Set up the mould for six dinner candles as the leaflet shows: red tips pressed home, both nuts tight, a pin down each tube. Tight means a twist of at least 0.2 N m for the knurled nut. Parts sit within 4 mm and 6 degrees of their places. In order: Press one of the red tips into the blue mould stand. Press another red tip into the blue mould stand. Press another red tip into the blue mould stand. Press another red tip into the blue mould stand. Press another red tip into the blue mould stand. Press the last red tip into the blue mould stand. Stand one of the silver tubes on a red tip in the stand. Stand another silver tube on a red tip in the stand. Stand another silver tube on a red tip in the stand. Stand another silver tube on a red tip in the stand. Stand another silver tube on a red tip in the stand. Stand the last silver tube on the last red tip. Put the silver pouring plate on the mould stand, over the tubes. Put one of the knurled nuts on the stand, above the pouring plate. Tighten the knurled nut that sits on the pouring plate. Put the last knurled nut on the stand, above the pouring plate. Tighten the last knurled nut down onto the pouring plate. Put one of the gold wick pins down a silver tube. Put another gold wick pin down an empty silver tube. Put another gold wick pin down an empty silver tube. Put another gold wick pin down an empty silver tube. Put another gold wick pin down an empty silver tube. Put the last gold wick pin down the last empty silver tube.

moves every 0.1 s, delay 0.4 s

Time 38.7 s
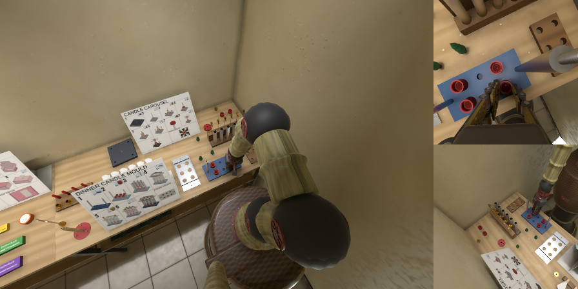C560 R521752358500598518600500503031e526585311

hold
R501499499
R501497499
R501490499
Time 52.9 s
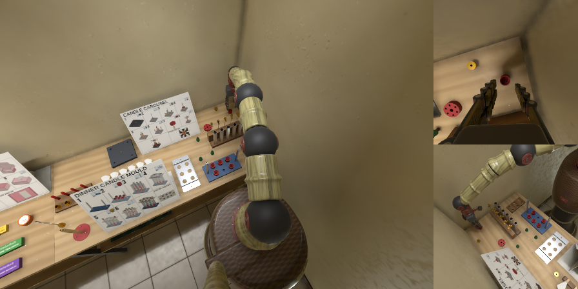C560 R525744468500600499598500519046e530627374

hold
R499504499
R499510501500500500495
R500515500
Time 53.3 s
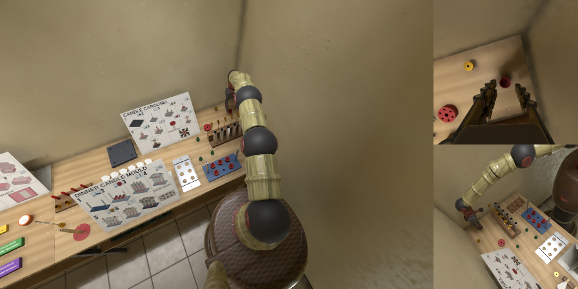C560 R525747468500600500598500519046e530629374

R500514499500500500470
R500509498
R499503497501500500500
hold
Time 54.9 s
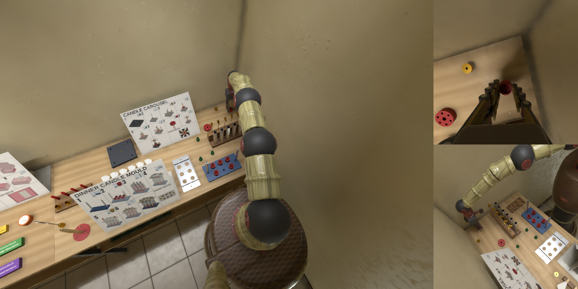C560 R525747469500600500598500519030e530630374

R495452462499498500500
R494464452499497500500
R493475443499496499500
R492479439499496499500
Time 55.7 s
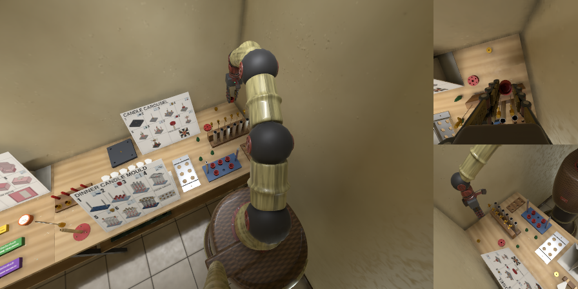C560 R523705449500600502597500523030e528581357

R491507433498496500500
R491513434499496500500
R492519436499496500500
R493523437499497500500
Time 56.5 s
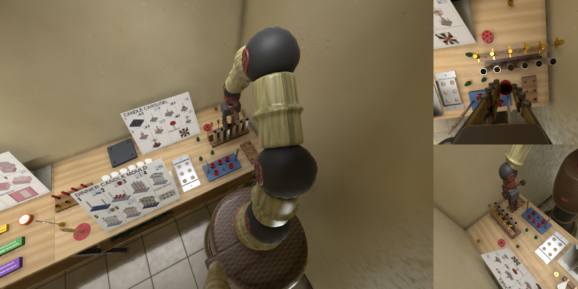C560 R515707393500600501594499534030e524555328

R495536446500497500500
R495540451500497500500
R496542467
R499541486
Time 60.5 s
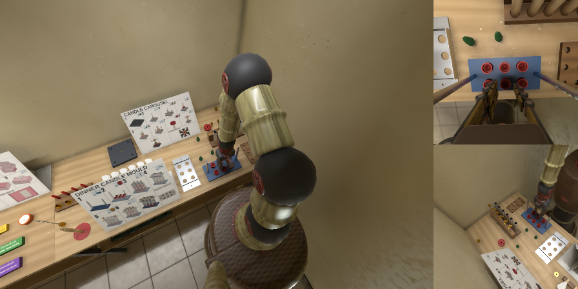C560 R508736358500600501591499542039e515566331

R487468548
R487470547
R489480541
R491491531
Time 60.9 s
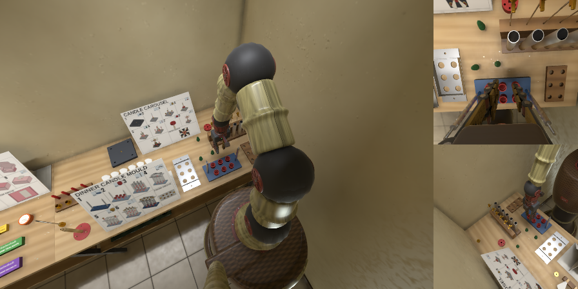C560 R502723379500600499591500542033e516562331

R496504516
R499510505
R501508498
hold
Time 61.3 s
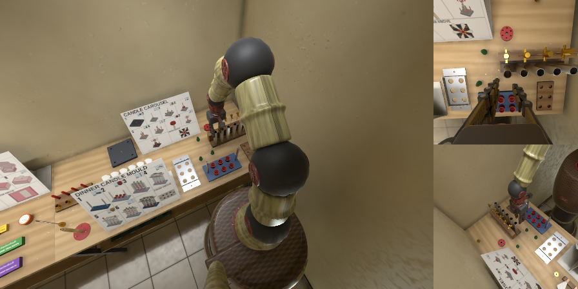C560 R497714398501600499591500542033e515563335

hold
hold
R502506500
R503513500
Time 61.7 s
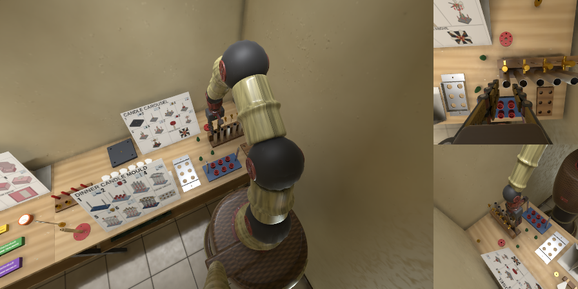C560 R496717400500600499591500542033e514565337

R502516499
R501514499501499501482
R501508498
R501502498500500500500
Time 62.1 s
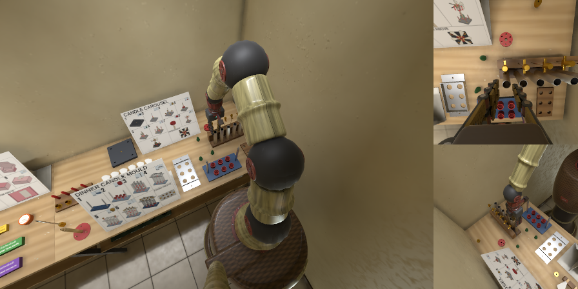C560 R496719401500600500591500542033e514567339

hold
hold
hold
hold
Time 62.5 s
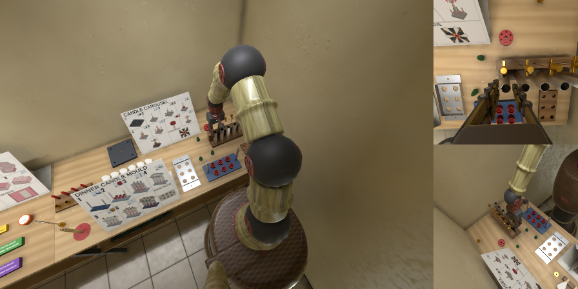C560 R497724400500600500591500542033e514569340

hold
hold
R501499499500500500490
R501499498
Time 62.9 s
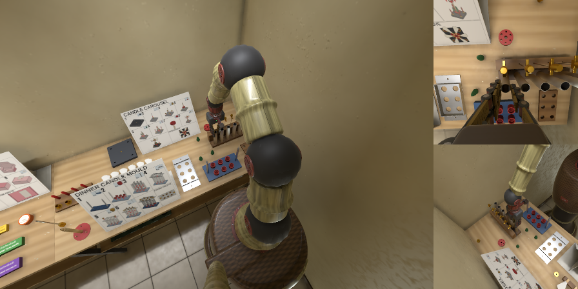C560 R497724400500600500591500542023e514570341

hold
hold
hold
hold
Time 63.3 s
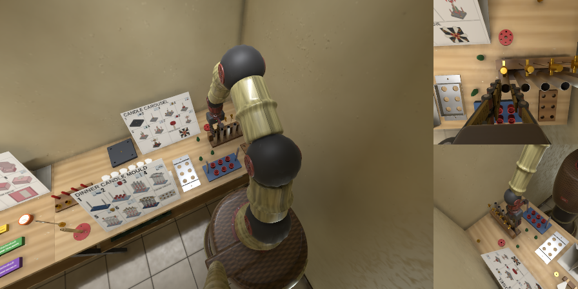C560 R497724400500600500591500542022e514570341

hold
R500491499
R500481498
R500467497
R501460490
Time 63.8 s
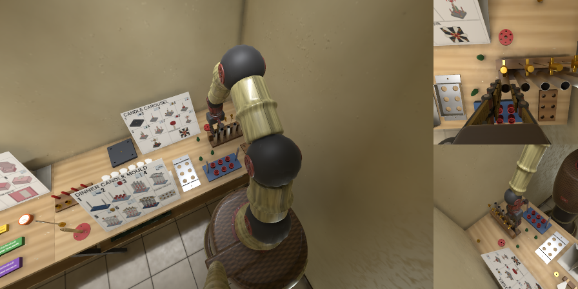C560 R497724400500600500591500542022e514570340

R502463470
R502473449
R502483436
R503488434
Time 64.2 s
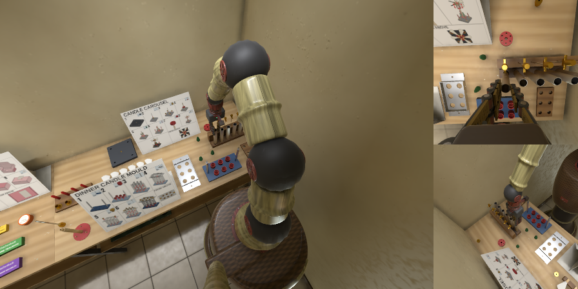C560 R497715399500600500591500542022e515565336

R503497434
R503505435
R502510439
R502512446
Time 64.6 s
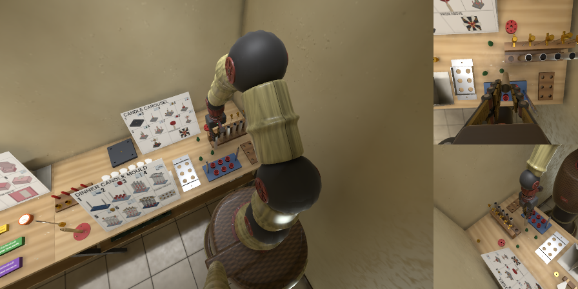C560 R497705375500600501591499542022e517550317

R503515465
R502516484
R501510497
hold
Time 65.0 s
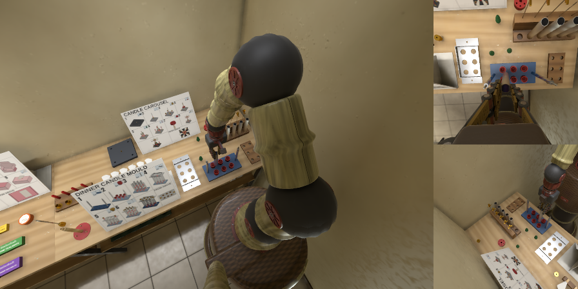C560 R498708350501600501591499542022e517546306

R502498499
hold
hold
hold
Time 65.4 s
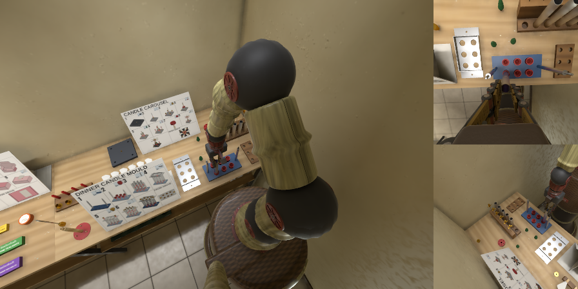C560 R498713346500600500591500542022e515548308

R501499501
hold
hold
hold
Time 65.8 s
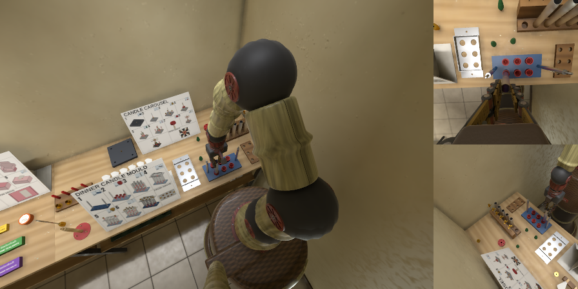C560 R498713346500600500591500542022e515548308

R502502499
R502505499
R502507500
R501506500
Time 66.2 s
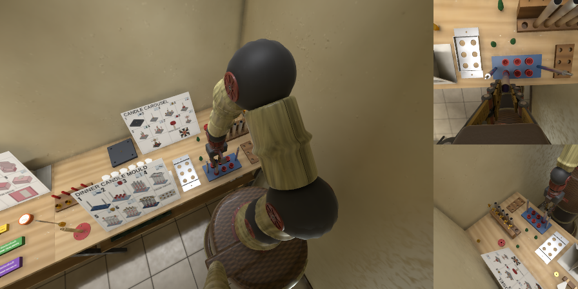C560 R498713346500600500591500542022e515548308

R501505500
R501503500
R502501499
hold
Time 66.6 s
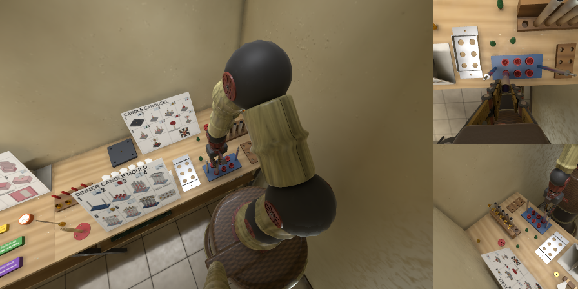C560 R498716346500600500591500542022e515550310

hold
R501500499500500500500
R501499500
hold
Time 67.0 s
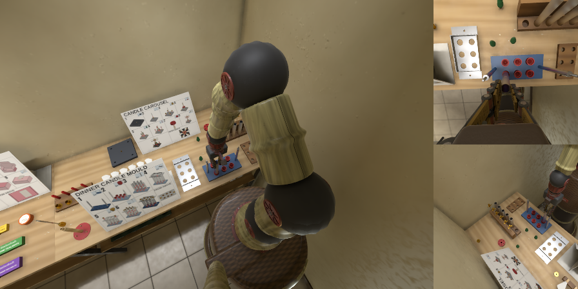C560 R498717346500600500591500542022e514551311

hold
hold
hold
hold
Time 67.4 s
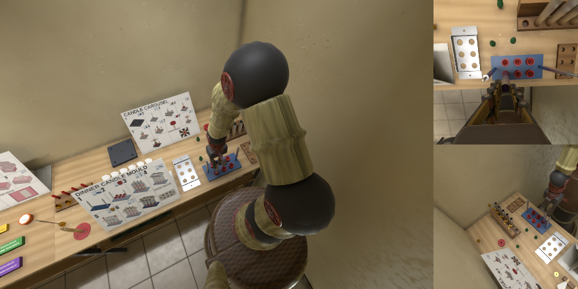C560 R498717346500600500591500542022e514551311

hold
hold
R501498499500500500514
R501499499500500500511
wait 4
R501498500
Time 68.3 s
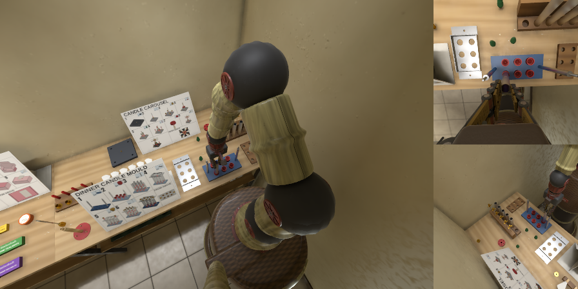C560 R498717346500600500591500542024e514551311

R502493500
R502486500
R503479507
R504475519
R507481537
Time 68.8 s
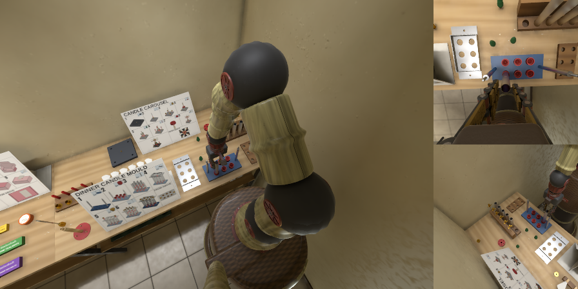C560 R498717346500600500591500542033e514550310

R509493555
R510501566
R511503568
R511503567
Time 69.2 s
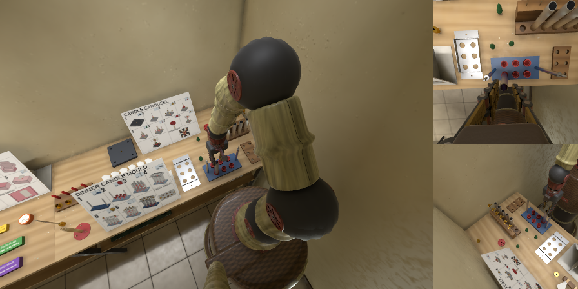C560 R499708352500600500591500542033e518547309

R511502565
R510504561
R509509554
R506514537
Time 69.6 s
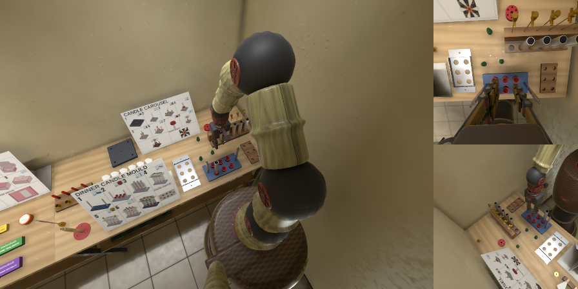C560 R503709378500600499591501542033e519554324

R503517516
R501513501
R500505496
hold
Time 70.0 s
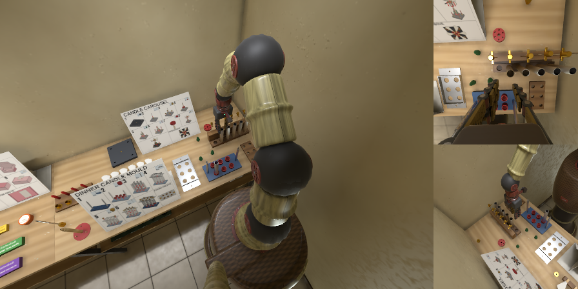C560 R507712403500600499591501542033e520564338

hold
hold
hold
hold
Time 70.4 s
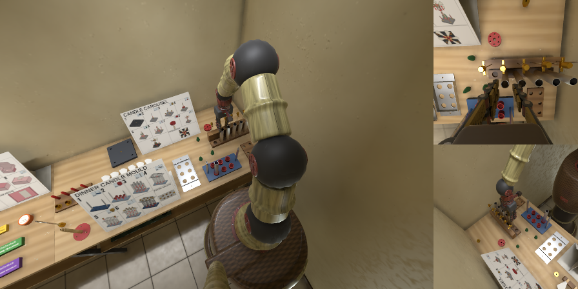C560 R507717405500600500591500542033e520566339

R499499499
hold
hold
R500498499
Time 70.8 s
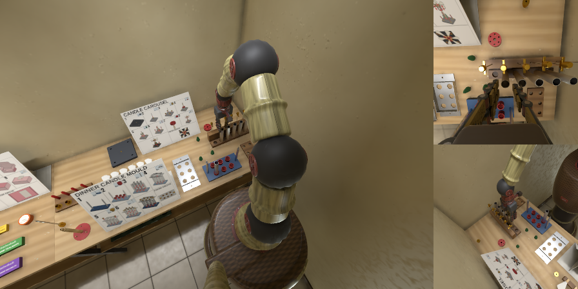C560 R507717405500600500591500542033e520566340

hold
R500500499
R500506499
R500512499
R500514499
R501512499500500500482
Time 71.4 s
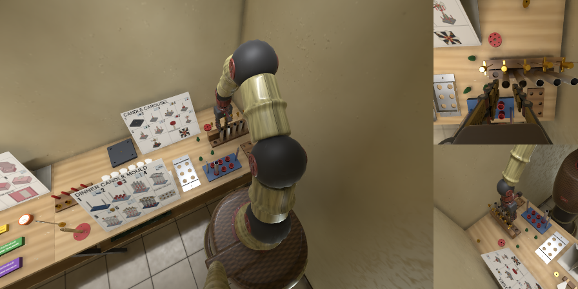C560 R507717405500600500591500542033e520567340

R501507499
hold
R500498499
hold
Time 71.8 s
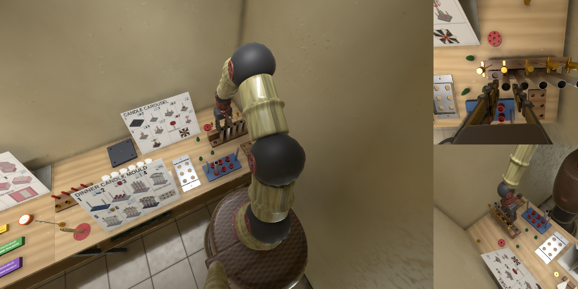C560 R507723405500600500591500542033e519570343

hold
R500499499
hold
R500499499501500500490
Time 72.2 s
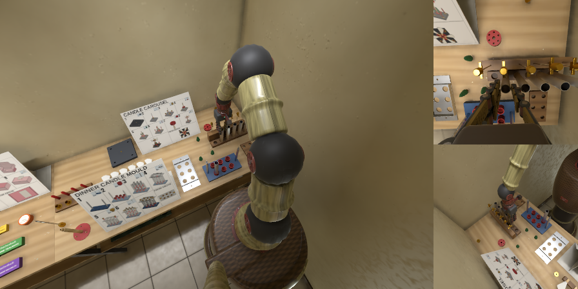C560 R507724405500600500591500542023e519571343

hold
hold
hold
hold
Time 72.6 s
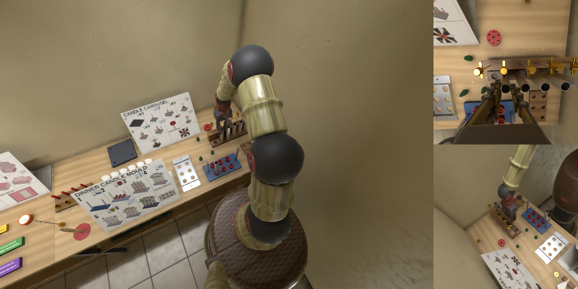C560 R507724405500600499591500542022e519571343

hold
R501491499
R501481498
R500468497
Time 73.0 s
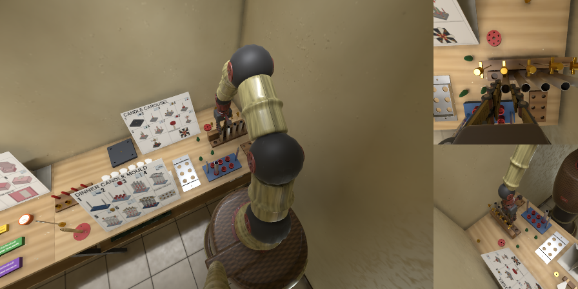C560 R507724405500600500591500542022e519571343

R501461491
R502468470
R503482448
R504492435
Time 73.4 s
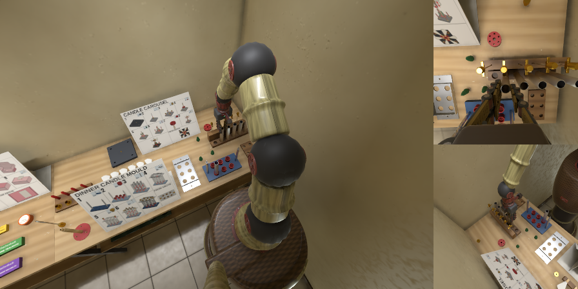C560 R507720404500600500591500542022e520568341

R504493434
R504496435
R504500436
R504503439
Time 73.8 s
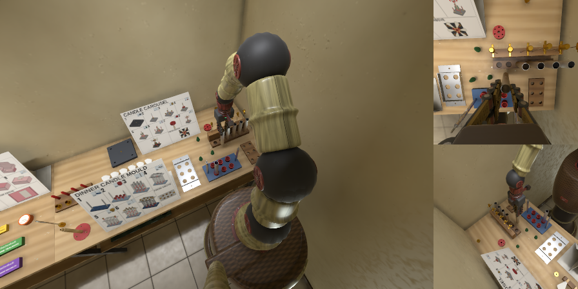C560 R508709390500600501591499542022e521557329

R504505446
R503509466
R502512485
R501509498
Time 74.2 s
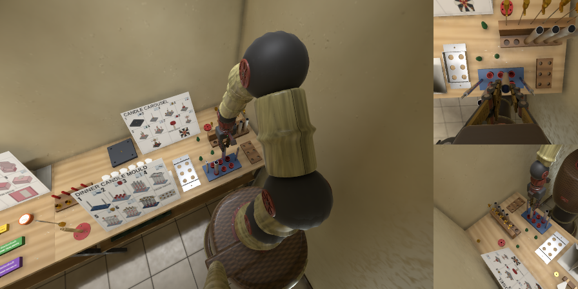C560 R509709360500600501591499542022e522548311

hold
hold
hold
hold
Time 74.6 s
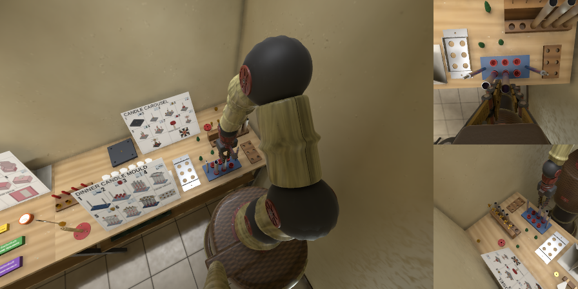C560 R509713352500600501591499542022e522548310

hold
R500501500
R499504500
R500506500
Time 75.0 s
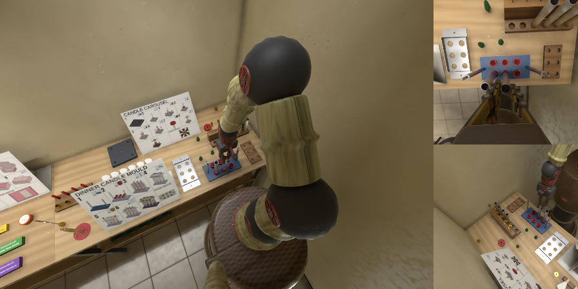C560 R510713351500600500591500542022e522548310

R500506500
R501505499
R501504499
R501502499
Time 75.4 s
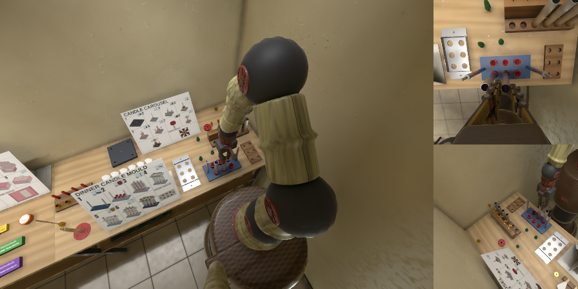C560 R509715352500600500591500542022e521550312

hold
hold
R501499499
hold
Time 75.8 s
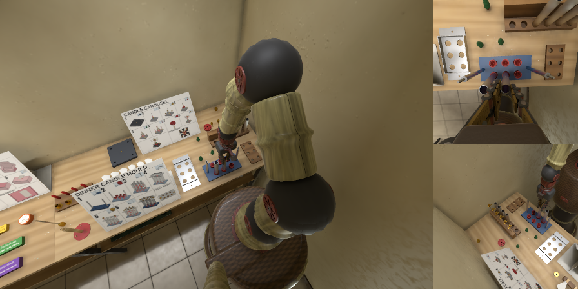C560 R509717352500600501591499542022e520551313

hold
hold
hold
hold
hold
hold
R501499499500500500515
R501499499500500500511
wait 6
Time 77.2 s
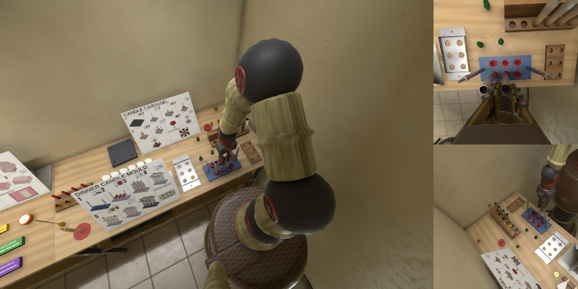C560 R509717352500600501591499542022e520551313

R501496500
R501489499
R501482501
R502476512
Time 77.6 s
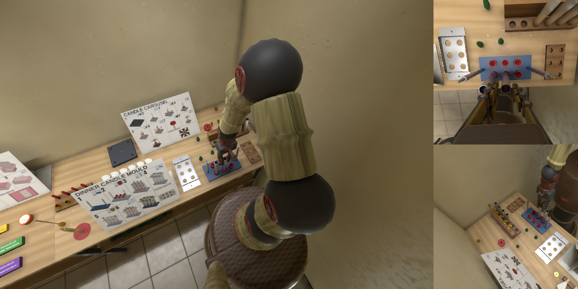C560 R509717352500600500591499542033e520551313

R504476528
R506486547
R509498561
R510503567
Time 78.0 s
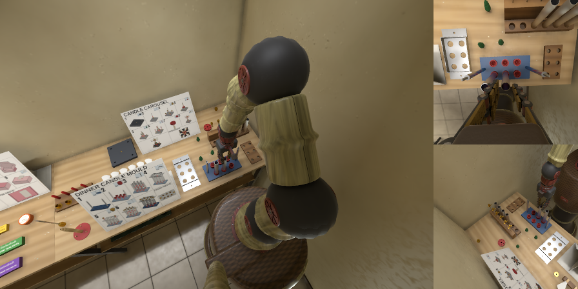C560 R509712352500600501591499542033e521549310

R510503567500500500500
R510502565
R509503562
R508507556
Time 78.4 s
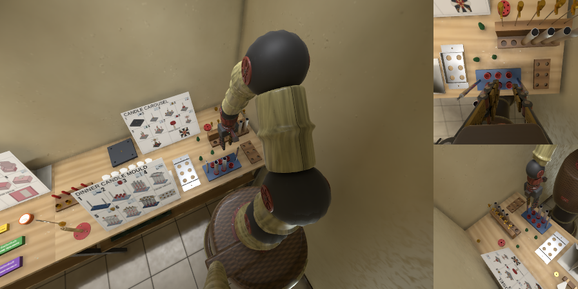C560 R512708374500600500591500542033e523550317

R506511546
R503515526
R501515507
R500509497
